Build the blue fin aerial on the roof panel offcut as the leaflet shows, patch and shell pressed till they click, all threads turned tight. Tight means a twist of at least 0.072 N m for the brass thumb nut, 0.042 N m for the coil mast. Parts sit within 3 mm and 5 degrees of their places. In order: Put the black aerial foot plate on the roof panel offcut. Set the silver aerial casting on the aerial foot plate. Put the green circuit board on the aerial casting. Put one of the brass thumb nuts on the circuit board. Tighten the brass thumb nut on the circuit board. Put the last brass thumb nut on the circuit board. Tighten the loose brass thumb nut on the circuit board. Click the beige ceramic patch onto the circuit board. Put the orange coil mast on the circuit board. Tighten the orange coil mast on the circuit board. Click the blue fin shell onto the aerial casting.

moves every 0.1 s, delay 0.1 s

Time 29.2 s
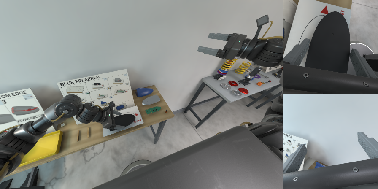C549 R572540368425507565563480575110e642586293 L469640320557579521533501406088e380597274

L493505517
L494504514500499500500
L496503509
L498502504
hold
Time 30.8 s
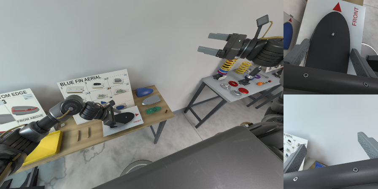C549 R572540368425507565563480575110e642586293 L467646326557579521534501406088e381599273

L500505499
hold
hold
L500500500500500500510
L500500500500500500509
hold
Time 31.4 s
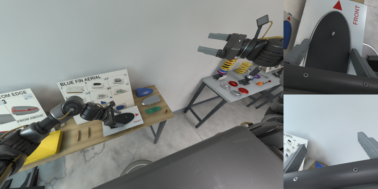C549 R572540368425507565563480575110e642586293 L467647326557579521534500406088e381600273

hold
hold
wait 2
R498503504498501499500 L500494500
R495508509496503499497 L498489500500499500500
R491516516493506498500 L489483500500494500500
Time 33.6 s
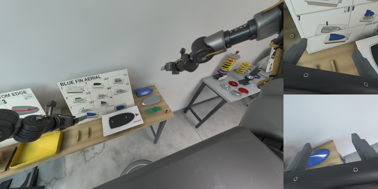C549 R546599397484567573599512510086e600507332 L402626320506576565600500492097e351582237

R477543489485529504500e452544534 L477495494501488500500e495487494
R486527489490521503500e476539522 L487496496500493500500e496489498
R497511494e492520509 L495497498500496501500e498495501
R502501499499502500500e499504502 Le500498500
L501500499
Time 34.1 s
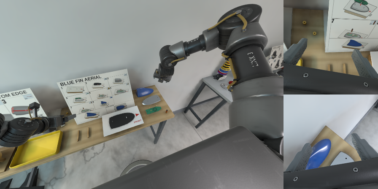C549 R537617393507580559594515469086e581523345 L391623317492575566599500512097e349576233

R500499499500500500500
hold
hold
hold
R503499500
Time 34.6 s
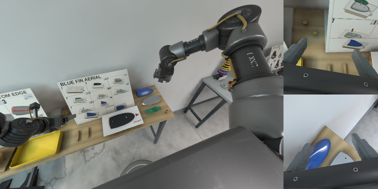C549 R537617393507580559594515469086e581523346 L391623317491575566599500513097e349576233

R508498499499501501500
R514497497499501503500
R520495496498501505500
R526493494498501506500
R530493491497501507500
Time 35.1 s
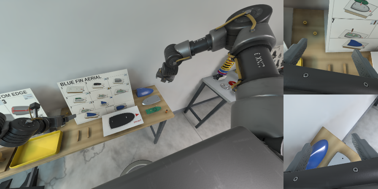C549 R542615392505581558593518467086e589523343 L391623317492575566599500513097e349576233

R530493488497501508500
R529493486497501510500
R527493483498501512500
R525493481499500513500
R521493479500499513500
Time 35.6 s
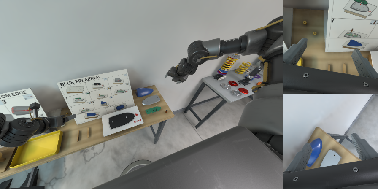C549 R558611385490584554587533464086e621527327 L391623317492575566599500513097e349576233

R515493479500499513500
R511493479501499513500
R507493481502498512500
R504493483503498512500
R502493485503498510500
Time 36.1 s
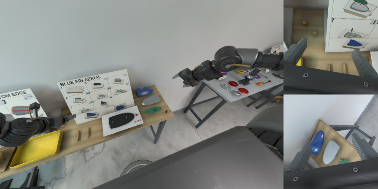C549 R565608375472579555579551467086e638538311 L391623317491575566599500513097e349576233

R501495488502499508500
R500496492502499506500 L500500500
R499497495
hold
R500500499500500501500
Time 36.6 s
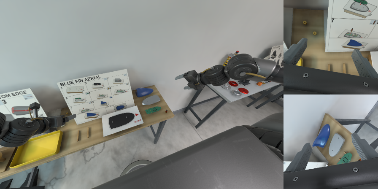C549 R565605370461572557573562471086e646548299 L391623317491574566599500513097e349576233

hold
hold
hold
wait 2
R500500500
R501500500
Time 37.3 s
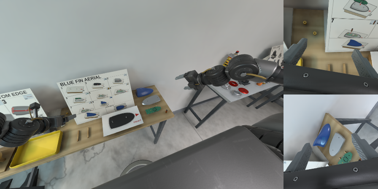C549 R565605369460572557572563471086e647548299 L391623317491575566599500513097e349576233

R502500500
R502499500500501500500
R502499500
R502500499499501500500
R503500499
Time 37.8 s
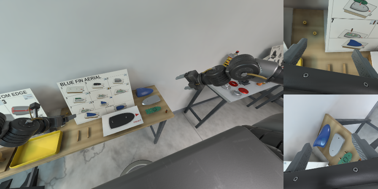C549 R566605369461572557572563470086e647549298 L391623317491574566599500513097e349576233

R504499500500501500500
R504499500500501500500e501497498 Le500501500
R503500499499502500500
R503499499
R504501498499501500500
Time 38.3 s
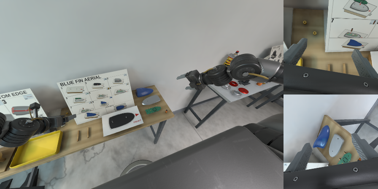C549 R568605369462573557571563468086e647548297 L391623317491575566599500513097e349577233

R504501499499501500500
R504500499499502500500e500500499
R503500499e500501499
R502500499499501501500e501503498
R502501499499501501500e501505498
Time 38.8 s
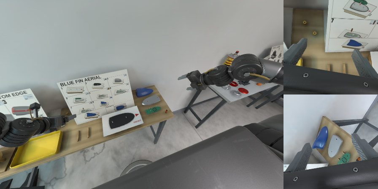C549 R570606369463573557570562465086e648550296 L391623317491575566599500513097e349577233

R502500499499502501500e501504498
R502501498e501503499
R501501498499501501500e500502499
R501501498499501501500e501502500
R500501499499501501500e500498501
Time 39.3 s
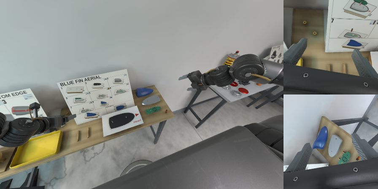C549 R571606368463574557568563462086e648551295 L391623317491574566599500513097e349577233

R499501499499501501500e500498502
R499501499499501501500e499500501
R499501498e499502501
R498500499499500501500e499496502
R498500499498500501500e498493503
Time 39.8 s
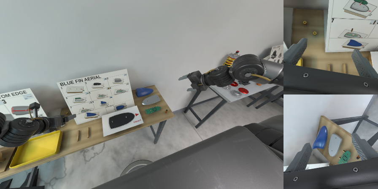C549 R570606367463574556567563460086e648551295 L391623317491574566599500513097e349576233

R498500499e499505503 Le500499499
R498500499499500500500e498501503
R498501498e498500504
R497500499499500500500e498497504
R497498500e498496504
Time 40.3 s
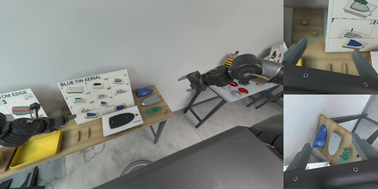C549 R569607367463575554566563459086e647550296 L391624317491574566599500513097e349577233

R497499499499500500500e498510504 Le500500500
R498499499e498501504
R498500499e498511504 Le500500500
R498498501499500500500e498509504 Le500500500
R499499500499500499500e498508504 Le500500500
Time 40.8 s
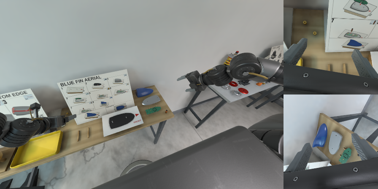C549 R568606367462576553566562458086e647550298 L391624317491574566599500513097e349577233

R499498500e498507504 Le500500500
R499498500499500499500e498507504 Le500500500
R500498500499500499500e498506504 Le500500500
Re498506503 Le500500500
R500498500500500499500e499505503 Le500500500
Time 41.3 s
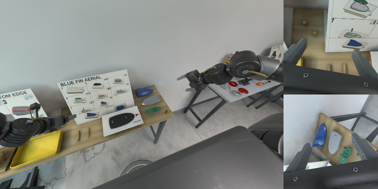C549 R568606367463577552567561457086e646549299 L391624317491574566599500513097e349577233

R500498500500500499500e498504503 Le500500500
R501498500e499504503
R501498500500500499500
R502498500499500499500
hold
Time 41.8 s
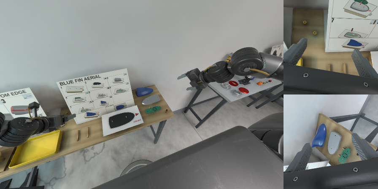C549 R568603367465578552568559457086e646548300 L391622317491574566599500513097e349576234

R501499500500501499500
R501499500
hold
hold
R501500500
hold
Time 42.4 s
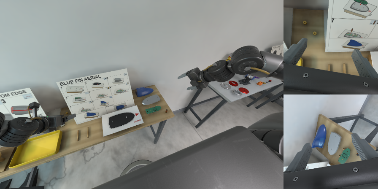C549 R568603367466578552568559456086e645548301 L391622317491574566599500513097e349576234

hold
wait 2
R501499500
R502499500500501500500
R503500500499502500500
R503500499499502501500
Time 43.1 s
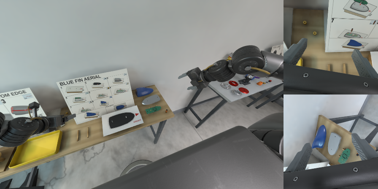C549 R569603367466578552568559456086e646548300 L391622317491575566599500513097e349576234

R504500499499502501500
R505499499499503501500
R506499499499504502500
R506500499499504502500
R507500498499504502500
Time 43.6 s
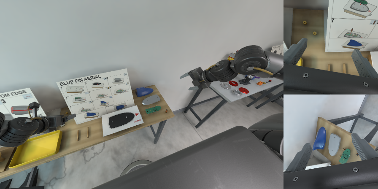C549 R572603366467579553563560450086e647549298 L391622317491574566599500513097e349576234

R507500498498505503500
R507501497498506503500
R506502497498506504500
R505502497498505504500
R504502497497506505500e503505494
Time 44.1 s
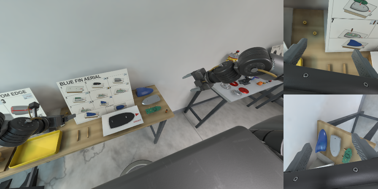C549 R575603365467578553554561443086e649551294 L391622317491575566599500513097e349576234

R502503497497506505500e502505495
R501504497497506506500e501513496 Le500501500
R499504497496505506500e501516497 Le500500499
R496504496496505508500e500518497
R491507495495506509500e500522499
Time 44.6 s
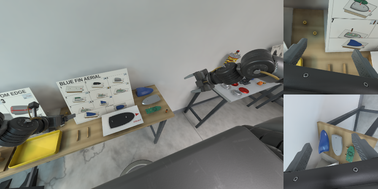C549 R576604364466578552545562436086e649553292 L391622317491575566599500513097e349576234

R488508496495505509500e497522503
R487506497495504508500e497518504
R485504498495503508500e496516505
R483504497495503508500e495515507
R480503498495502508500e493515510
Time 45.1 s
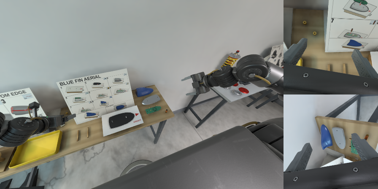C549 R569608362457577548528562427086e647565294 L391622317491574566599500513097e349576234

R478503498496501507500e492514512
R477501498496500506500e491512514
R475500498496499506500e491510515
R474498498496499506500e489508517
R473497498496498505500e489506518
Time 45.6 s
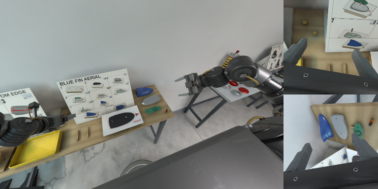C549 R558608361449575543522559422086e644570300 L391622317491575566599500513097e349576234

R474496498496498504500e488504519
R474496498496497503500e488501520
R474495497497497503500e488500519
R476494498497497502500e487497520
R478493498498497501500e486494520
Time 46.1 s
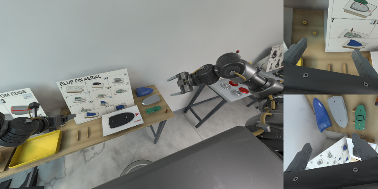C549 R544606360443574536522555419086e637571310 L391622317491575566599500513097e349576234

R479492498498497500500e486492520
R480492497498497499500e486490520
R482493497e487487518
R485493498499498498500e489487516
R487492498499498498500e488486515
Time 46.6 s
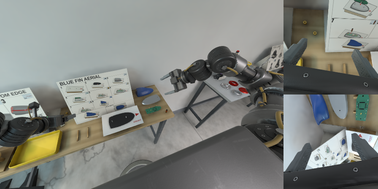C549 R533602359443576530526552419086e629566322 L391622317491575566599500513097e349576234

R489493499499498498500e490485513
R491493499500498497500e491485512
R493493500500499497500e490485511
R494493500501499497500e492485509
R495494500501499497500e494485507
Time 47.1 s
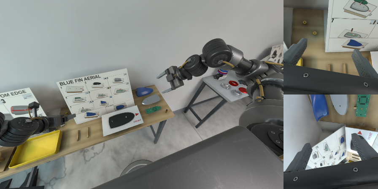C549 R529599358445579528530550419086e625560327 L391622317491575566599500513097e349576234

R496495500500500497500e492487508
R497495501500500497500e494488506
R499497500e497489504
R499496500501500498500e497490503
R500496500e498492502
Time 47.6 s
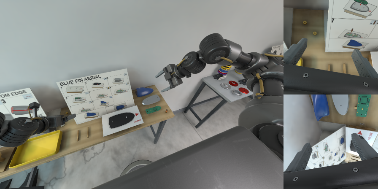C549 R528597358449581529533550420086e622553330 L391622317491575566599500513097e349576234

Re497494502
R500499501500500499500
hold
R500499500
hold
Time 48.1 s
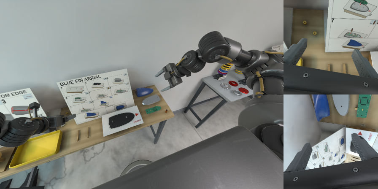C549 R527596359450582529534550420086e620551331 L391623317491575566599500513097e349576234

hold
hold
R499504502500501498500
R498509504500501495500e490494508
R496517507499501491500e480488514
R495524510498502486500e467487522
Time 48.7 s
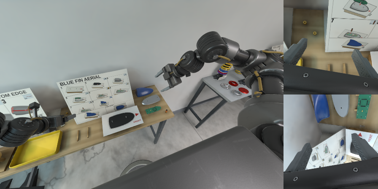C549 R527598359453583530535549420086e618550333 L391622317491574566599500513097e349576234

R493533513498504480500e448483530
R492541515498505474500e431473533
R492544515498506471500e417471530
R493541515498506469500e407476524
R493540514497506469500e399482516
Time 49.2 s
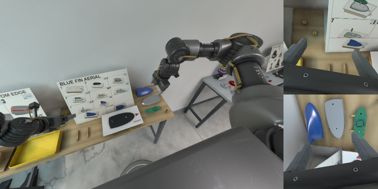C549 R523617367494596528545527415086e580537349 L391622317491575566599500513097e349576234

R494538512497506471500e399491506
R495533510498506475500e411502498
R496526507498505480500e426510493
R497518504498503486500e448509492
R498510502499502492500e469507494
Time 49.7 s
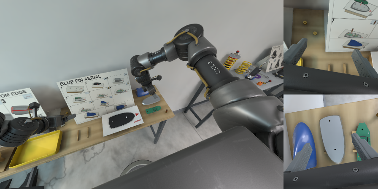C549 R521634372537590522544504410086e544536349 L391622317491575566599500513097e349576234

R499505501500501496500e486505497
Re495503499
hold
hold
R501503500e500500500
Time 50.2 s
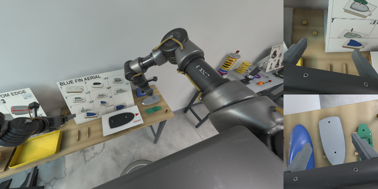C549 R520637373544587520542500409086e535539347 L391622317491575566599500513097e349576234

R502508500e496501499
R503516501
R504522502
R504526502
R504526502
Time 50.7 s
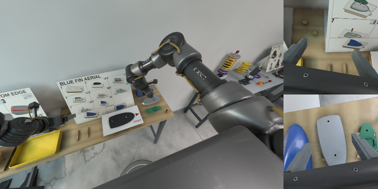C549 R522645373544587520542500409086e534544348 L391622317491575566599500513097e349576234

R503521501
R502516500
R501511500
R501508501
hold
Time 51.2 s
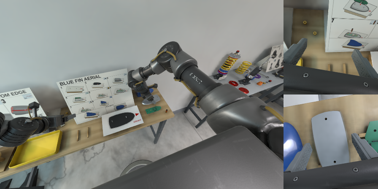C549 R523653374544587520542500409086e533550348 L391622317491574566599500513097e349576234

hold
R500500499
hold
R500500500500500500486
hold
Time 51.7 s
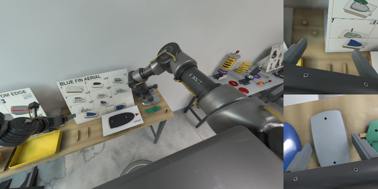C549 R523654374544587521542500409086e533551348 L391622317491574566599500513097e349576234

hold
hold
hold
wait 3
R500495499
R500489499500498501500
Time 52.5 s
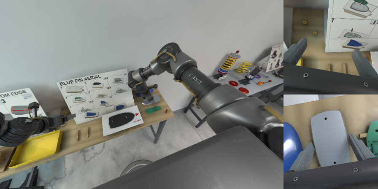C549 R523654374544587520542500409075e533551348 L391622317491575566599500513097e349576234

R500481498499493502500
R499476496498485502500
R498477493498476503500e519469502
R496481491497469505500
R494484489496466505500e535482504
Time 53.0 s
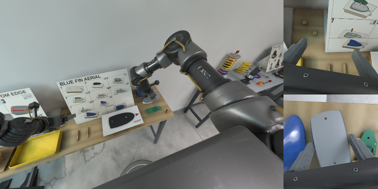C549 R522644372534590529565500424075e540541349 L391622317491575566599500513097e349576234

R492486489497466504500
R491486489498466503500e533492502
R489486489498465503500e536497502
R488486488499465502500e533497501
R487486486500464501500e526492499
